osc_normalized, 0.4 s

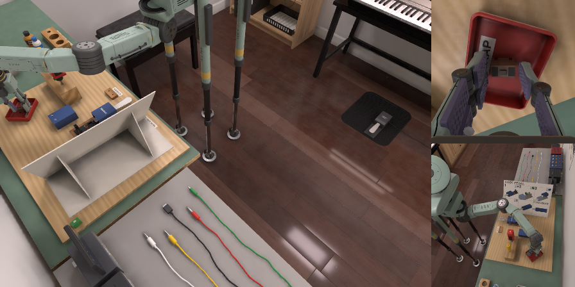R 838 -172 46, 0 0 -100, 86 -51 0, 38. Base. Camera 833 966 941, -40 -41 -82, -72 70 -1

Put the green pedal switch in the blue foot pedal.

[0.000, 0.009, 0.106, 0.000, 0.000, 0.000, 0.36, 0.000, 0.000, 0.000]
